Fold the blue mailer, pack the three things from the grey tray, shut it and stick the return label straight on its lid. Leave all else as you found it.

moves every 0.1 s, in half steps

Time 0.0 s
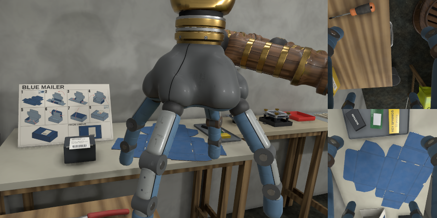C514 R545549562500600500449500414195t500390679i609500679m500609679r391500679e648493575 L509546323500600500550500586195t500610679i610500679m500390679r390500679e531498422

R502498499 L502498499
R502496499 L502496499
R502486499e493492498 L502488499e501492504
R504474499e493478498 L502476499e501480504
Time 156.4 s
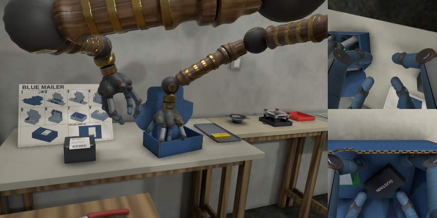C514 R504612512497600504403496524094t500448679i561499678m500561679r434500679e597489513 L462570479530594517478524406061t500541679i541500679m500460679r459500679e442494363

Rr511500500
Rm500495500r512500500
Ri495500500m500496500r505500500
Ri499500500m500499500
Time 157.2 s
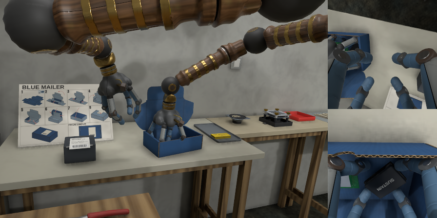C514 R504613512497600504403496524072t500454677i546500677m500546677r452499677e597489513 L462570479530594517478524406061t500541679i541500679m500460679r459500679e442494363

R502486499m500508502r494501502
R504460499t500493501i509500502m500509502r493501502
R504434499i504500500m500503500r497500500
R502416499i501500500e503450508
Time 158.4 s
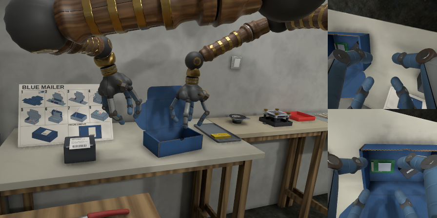C514 R532584520498600503403497524088t500446679i554500679m500554679r447500679e624465526 L462570479530594517478524406061t500541679i541500679m500460679r459500679e442494363

R595494537497500499500e577488518
R597496537497500497500e578492516
R598496540e577492512
R597500543497502499500e576492508
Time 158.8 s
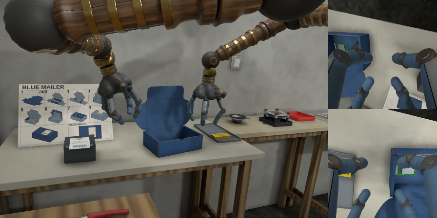C514 R553584529499600502403498524088t500446679i554500679m500554679r447500679e642461529 L462570479530594517478524406061t500541679i541500679m500460679r459500679e442494363

R591504550497504499500
R584508559497508499500
R576514566497514499500e552512502
R566520574499516498500
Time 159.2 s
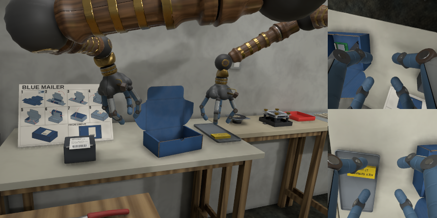C514 R570586543499600500405499532088t500446679i554500679m500554679r447500679e659461530 L462570479530594517478524406061t500541679i541500679m500460679r459500679e442494363

R556526577500518500500
R551536575500520500500
R542548561502516499500e505540502
R526566535502508499500e486546503
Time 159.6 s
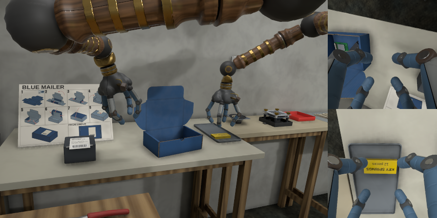C514 R580596558500600500410500543088t500446679i554500679m500554679r447500679e665468530 L462570479530594517478524406061t500541679i541500679m500460679r459500679e442494363

R509560512
R502532499
hold
hold
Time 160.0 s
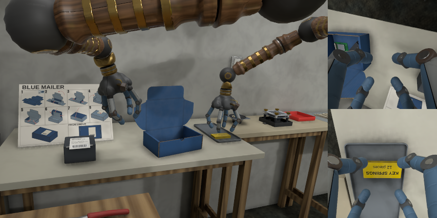C514 R581602558500600500410500543088t500446679i554500679m500554679r447500679e664473530 L462570479530594517478524406061t500541679i541500679m500460679r459500679e442495363

hold
R501520497500502500500t500501500i497500500m500498500r503500500
R501538497t500504499i493500498m500493499r507500498
R501538497500502500500t500501500i498500500m500498500r502500500
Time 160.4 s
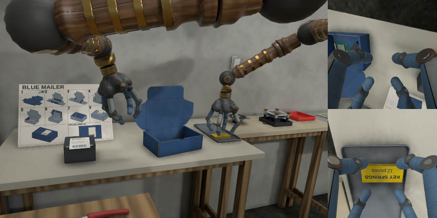C514 R581608558500600500410500544082t500448678i550500678m500550678r451500678e663477530 L462570479530594517478524406061t500541679i541500679m500460679r459500679e442495363

R502526499i502500500m500501500r498500500
R502520499i503500501m500503501
R501518497e483514500
R501512497e483508500
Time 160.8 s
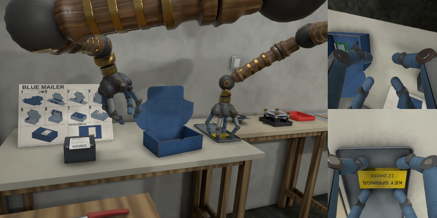C514 R580612558500600500411500545085t500447679i552500679m500553679r448500679e662480530 L462570479530594517478524406061t500541679i541500679m500460679r459500679e442494363

Re489506500
hold
hold
Rt500502500i497500500m500497500r502500500
Rt500504500i495500500m500495500r504500500
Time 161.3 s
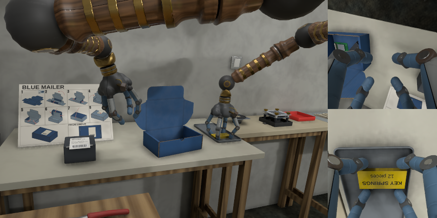C514 R581613558500600500411500545083t500448679i551500679m500552679r448500679e661480530 L462570479530594517478524406061t500541679i541500679m500460679r459500679e442494363

Rt500504500i495500500m500495500r504500500
Rt500504500i495500500m500495500r504500500
Rt500504500i495500500m500495500r504500500
Rt500504500i495500500m500495500r504500500
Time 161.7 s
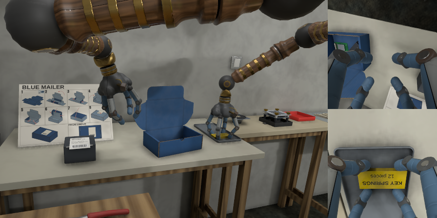C514 R581613558500600500411500545072t500454678i545500679m500545679r453500678e661480530 L462570479530594517478524406061t500541679i541500679m500460679r459500679e442494363

Rt500504500i495500500m500495500r504500500
Rt500504500i499500500m500499500r504500500
Rt500504501r504500501
Rt500502499i495500498m500495498r503500499
Rt500505498i489500496m500488496r509499497
Rt500508496i483500494m500483494r514499494
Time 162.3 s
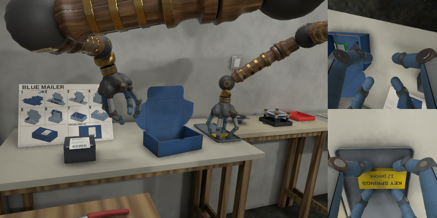C514 R581613558500600500411500545065t500457679i542499678m499542678r457501679e661480530 L462570479530594517478524406061t500541679i541500679m500460679r459500679e442494363

Rt500509496i485501495m501485495
Ri488503496m503488496
R501498497t500508497i489504496m504489496r511497496
hold
Ri489505496r511496496
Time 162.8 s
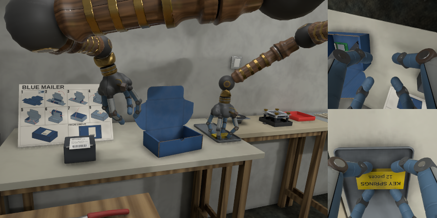C514 R580613558500600500411500545061t500459678i540498677m498540678r459502677e661480530 L462570479530594517478524406061t500541679i541500679m500460679r459500679e442494363

hold
R502496499m505488496r511495496
R502482499
R502460499
R503434497
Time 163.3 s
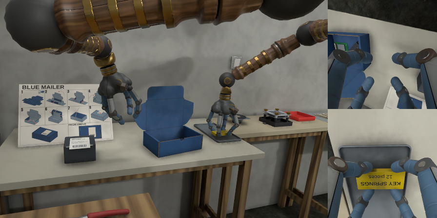C514 R581607558500600500411500545061t500459678i540498678m498540678r459501677e662477530 L462570479530594517478524406061t500541679i541500679m500460679r459500679e442494363

R501420497i489506496m506488496r511494496
R502444499e502470499 Le500502511
hold
hold
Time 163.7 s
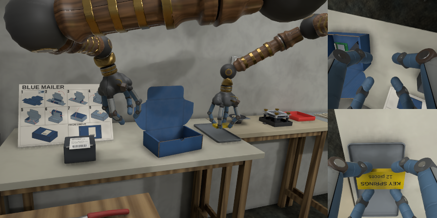C514 R581598558500600500411500545061t500459678i540498678m498540678r459501677e665470530 L462570479530594517478524406061t500541679i541500679m500460679r459500679e442494363

hold
Ri489507496m507488496r511493496
hold
R497476486500498500500
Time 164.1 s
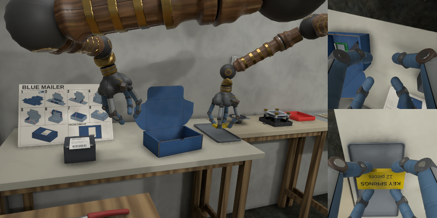C514 R581597558500600500410500545061t500459678i540499678m498540678r459501677e665470530 L462570479530594517478524406061t500541679i541500679m500460679r459500679e442494363

R484440469500494500500
R473426450500488500500i489508496m508488495r511492496e489454498
R462442431500482500500e476460498
R449466419500482500500e460478500
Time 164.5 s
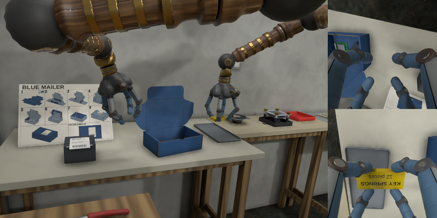C514 R573584546500600501406499535061t500459678i540499678m498540678r459501677e663461530 L462570479530594517478524406061t500541679i541500679m500460679r459500679e442494363

R440486420500482500500m509489496r511492496e445494501
R429496428500486500500e428506501
R418498441500490500500e421514499
R410498452501494502500e416522497
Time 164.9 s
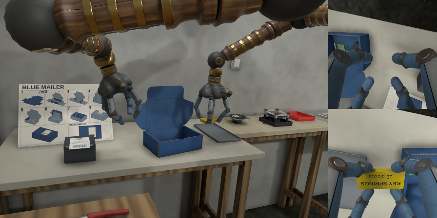C514 R556583532500600501403499526061t500459678i540499678m498540678r459501677e649460530 L462570479530594517478524406061t500541679i541500679m500460679r459500679e442494363

R405500463503498503500e414522493
R405502467e410520488
R405502467503500503500e409524485
R409508472e412530481
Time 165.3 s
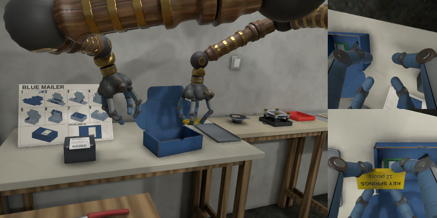C514 R534584524498600503403498526061t500459678i540499678m498540678r459501677e630463527 L462570479530594517478524406061t500541679i541500679m500460679r459500679e442494363

R418522479503500503500i488509496m510488496r510491496
R442544487
R472564500
R494574507e478556491
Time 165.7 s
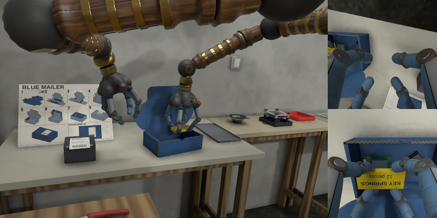C514 R523596523498600504403497526061t500459678i540499678m499540678r459501677e617473524 L462570479530594517478524406061t500541679i541500679m500460679r459500679e442494363

R505572507e482552492
R505560502e486544492
R504546500
R504530499
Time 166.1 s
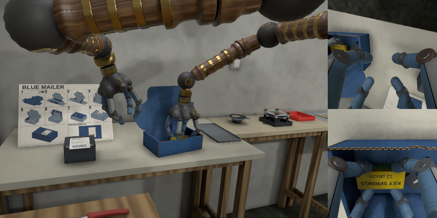C514 R523608523498600504403497526061t500459678i540499678m499540678r459501677e614482522 L462570479530594517478524406061t500541679i541500679m500460679r459500679e442494363

hold
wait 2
R502498499
Rt500506498i491504497m504491497r508496498
Rt500502499i497502499m502497499r503498499
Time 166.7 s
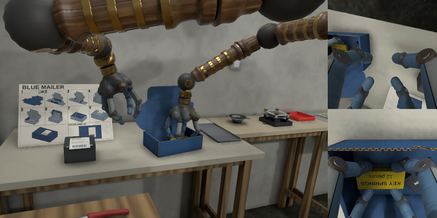C514 R523609524497600504403496526061t500459678i540499678m498540678r459501677e614483522 L462570479530594517478524406061t500541679i541500679m500460679r459500679e442494363

Rt500499500i501500500m500501500r499500500
Rt500499500m501501500
Rt500498500i502501500m501502500r498499500
Rt500498500i503501500m501502500r498499500
Rt500494500i508502500m501508500r494498500
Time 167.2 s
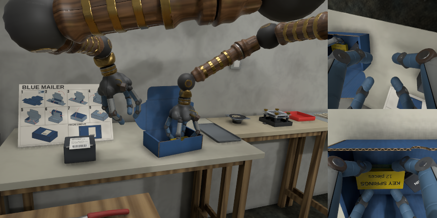C514 R523609524497600504403496526067t500456678i543498678m498543678r456502678e614483522 L462570479530594517478524406061t500541679i541500679m500460679r459500679e442494363

Rt500490500i512502500m502512500r490498500
Rt500492501i508501501m502509501r492499501
Rt500497501r496500501
Rm500501500
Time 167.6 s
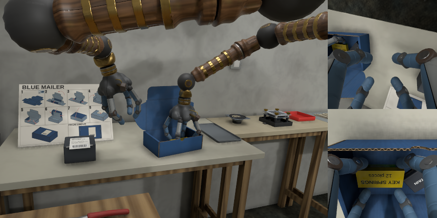C514 R523609524497600504403496526086t500447679i553499679m500553679r447500679e614483522 L462570479530594517478524406061t500541679i541500679m500460679r459500679e442494363

hold
R504494499
R504470499
R504442499e501466504
R504420499e508450505
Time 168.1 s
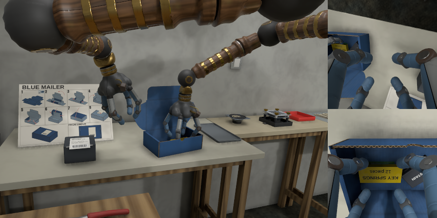C514 R523603523497600505403496526085t500448679i553499679m500553679r448500679e615478523 L462570479530594517478524406061t500541679i541500679m500460679r459500679e442494363

R509410495e518448508 Le501502508
R533416496497500503500e546450515
R560428501494500507500e574456522
R586450513489500510500e608472526
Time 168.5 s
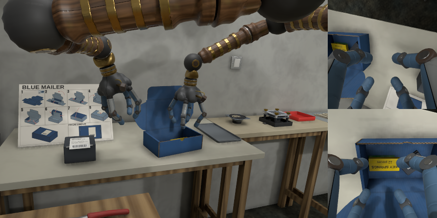C514 R529585523495600503404494526085t500448679i553499679m500553679r448500679e626466526 L462570479530594517478524406061t500541679i541500679m500460679r459500679e441494363

R599466525486498514500e629492525
R605476530486498514500e637502518
R603476530486500514500e633504508
R602474528486500514500e634508499
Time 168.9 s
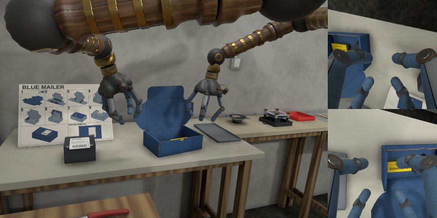C514 R550578529484599494404486526085t500448679i553499679m500553679r448500679e656463530 L462570479530594517478524406061t500541679i541500679m500460679r459500679e442494363

R595476527486500514500e623516493
R559486516491500510500e576516493
R521496505
hold
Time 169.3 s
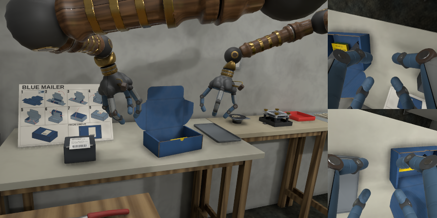C514 R564575532476596487406480527085t500448679i553499679m499553679r448500679e675464529 L463570479530594517478524406061t500541679i541500679m500460679r459500679e442494363

hold
R499498498
hold
R503494501503492501500t500506500i494501500m501495500r505500500 L505494502503508501500t500495500i495500500m500505500r505500500
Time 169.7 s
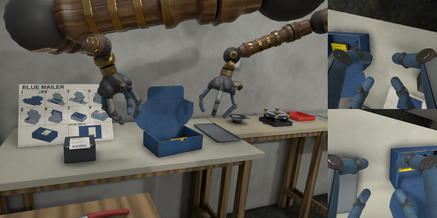C514 R563575532477597487406481527085t500448679i553499679m499553679r448500679e674464529 L462570479530594517478524406061t500541679i541500679m500460679r459500679e442494363

R496490508505478502500t500511500i488501500m501489500r511500500 L506490511506522504500
R492486514506468504500t500512500i487500500m500488500r512500500 L506488515507532506500t500495500i495500500r505500500
R492484514506464504500t500512500i487500500m500488500r512500500 L504488518507536508500t500498499i496500498m500504498r504500498
R492484514508464504500t500505500i494500500m500495500r505500500e488508502 L504488518509536507500t500493497i490500496m500511496r511500496
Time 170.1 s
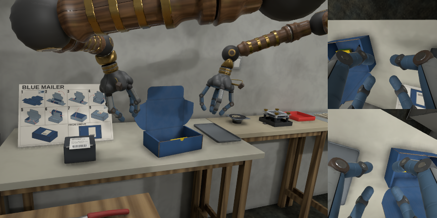C514 R561572535478596486403478505060t500461679i540500679m500541679r460500679e674466529 L463568482530594515457527414051t500535679i535500678m500465679r465500679e442494367

R492482512508464504500t500504500i495500500m500495500r505500500e488506502 L506486517508536505500t500500501i499500500m500501500r501500500
R493482511507464506500t500502499i496500498m500497499r503500499e488508502 L508486516508534505500i502500502r498500502
R494484513507464506500t500507498i490500496m500491497r509500497e488510502 L506486517508534505500m500495502
R492484514508464504500t500501500i498500500m500499500r501500500e482510502 L506486517508534505500t500501500
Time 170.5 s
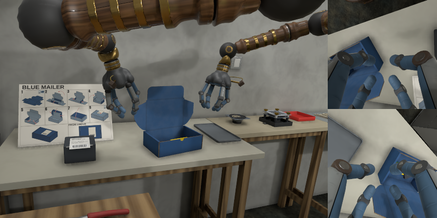C514 R559569538478596485406475477049t500466678i532500678m500535678r465500678e672466529 L464566486530595513435530431049t500535679i534500679m500467678r466500679e442493372

R492484514508464504500t500503499i495500499m500495499r505500499e480508503 L506486517509534507500r499500500
R492484514507466506500t500497501i505500502m500502502r498500502 L506488515507536508500
R492482512507466506500i504500501m500501501 L506486515507536506500
R492484512508464504500 L506488517508534505500
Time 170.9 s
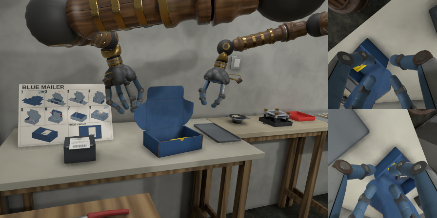C514 R557566541479596484417473451048t500466678i533500678m500534679r467500679e671468529 L464563490529595510417530453050t500535679i535500679m500466679r466500679e443491378

R492482512508464504500e480506503 L506488517508534505500e505492530
R492484514508466505500e482504502 L506488515508534505500
R492484514508466505500e482506502 L506486517509534507500
R492484514507464506500e482510502 L506486517509536507500
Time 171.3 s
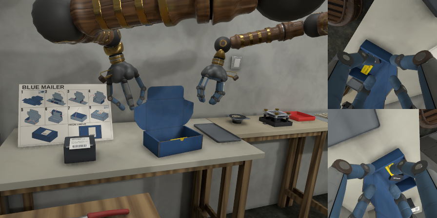C514 R555562544480597484434475429049t500465679i535500679m500534679r466500679e668468530 L465561494527596509407529479050t500535679i535500679m500466679r466500679e443489382

R492484514506464504500 L506486515508536505500
R493484511508464504500 L506486515508534505500
R492482512508466505500 L506488517509534507500
R487482516508466505500 L506488523509534507500
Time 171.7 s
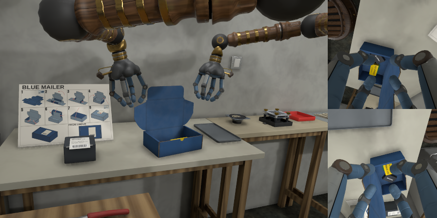C514 R553559547481597484458477412049t500465679i535500679m500534679r466500679e665469530 L466558498525596508403525507050t500535679i535500679m500466679r466500679e445488387

R476484522506466504500e460506502 L506486534507532506500
R460488530505474502500e435504503 L504490552506526504500
R440492539503488501500e419512500 L501496572e529492585
R445498531 L502498563
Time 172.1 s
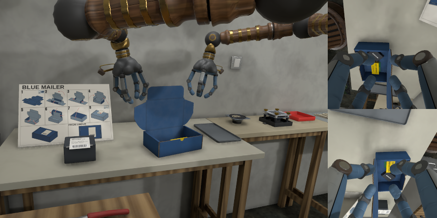C514 R544556554482597483476479405049t500465679i535500679m500534679r466500679e654471531 L466557509524597507406522525050t500535679i535500679m500466679r466500679e448487399

R475500513503500501500 L502498529501500502500
R499498498 L503498501
hold
hold
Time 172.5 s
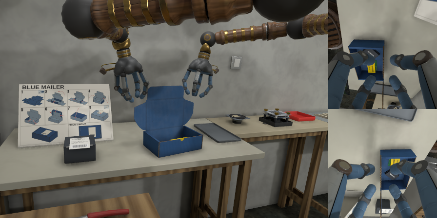C514 R540556556482597484476480405049t500465679i535500679m500534679r466500679e651471530 L466556514524597507406521526050t500535679i535500679m500466679r465500679e450486403

hold
R499502503
R499502503 L500504500
R500500500
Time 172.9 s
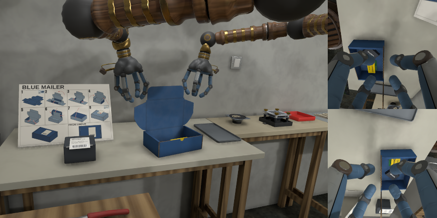C514 R540557557481597484476480405049t500465679i535500679m500534679r466500679e650471530 L466557514524597508406521526050t500535679i535500679m500466679r465500679e450486403

hold
R503498497 L503496497
hold
R502502499 L504502499
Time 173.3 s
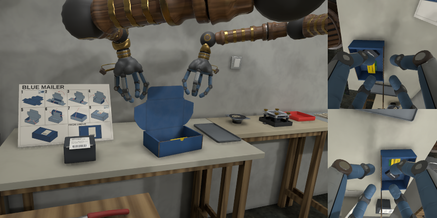C514 R540557556481597484476480405049t500465679i535500679m500534679r466500679e650471530 L466557513523597508406521525050t500535679i535500679m500466679r465500679e450486403

R495520498 L505520502
R490540495501498502500 L508538505503500501500
R490546495e476528498 L511544507
R493540494 L510540505
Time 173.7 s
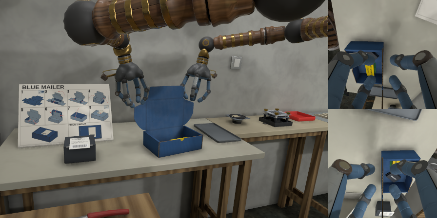C514 R538564556481597484477480405049t500465679i535500679m500534679r466500679e648476530 L467564515523597508406520526050t500535679i535500679m500466679r465500679e451490404

R495536491 L513536501
R497536491 L513534500
R498520494 L508518499
L504506499
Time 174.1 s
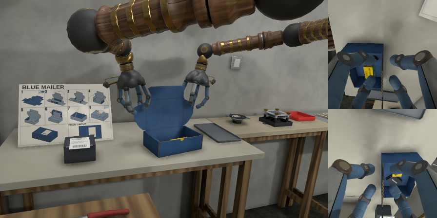C514 R537572555481597484477480405049t500465679i535500679m500534679r466500679e646480530 L469571515523597509406520526050t500535679i535500679m500466679r465500679e452494404

hold
hold
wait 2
R503496497 L503496497
L503494497e502494512
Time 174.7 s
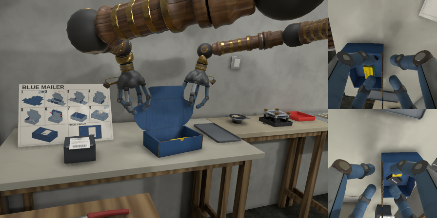C514 R537571555481597484477480405049t500465679i535500679m500534679r466500679e647480530 L469571515523597509405520526050t500535679i535500679m500466679r465500679e452494404

R503496497
hold
hold
hold
Rt500505500i495500500m500495500r506500500 Lt500495500i495500500m500504500r505500500
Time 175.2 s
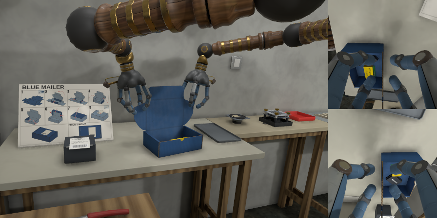C514 R537571555481597484477480405049t500465679i535500679m500534679r466500679e647480530 L469571515523597509405520526050t500535679i535500679m500466679r466500679e452493404

hold
Rt500505500i495500500m500495500r506500499 Lt500495500i495500500m500505500r505500500
Rt500505500i495500500m500495500r506500499 Lt500495500i495500500m500505500r505500500
Rt500505500i495500500m500495500r506500500 Lt500495500i495500500m500505500r505500500
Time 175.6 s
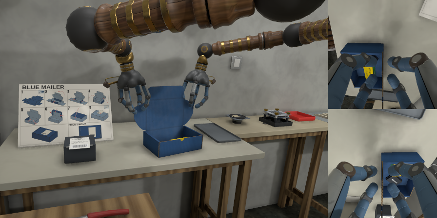C514 R537571555481597484477480405035t500473679i528500679m500528679r474500679e647480530 L469571515523597509405520526037t500528679i528500679m500471679r472500679e452493404

Rt500505500i495500500m500495500 Lt500495500i495500500m500505500r505500500
Rt500505500i495500500m500495500r505500500 Lt500495500i494500500m500505500r506500500
Rt500505500i495500500m500495500r506500500 Lt500495500i494500500m500505500r506500500
Rt500505500i495500500m500495500r506500500 Lt500495500i494500500m500505500r506500500
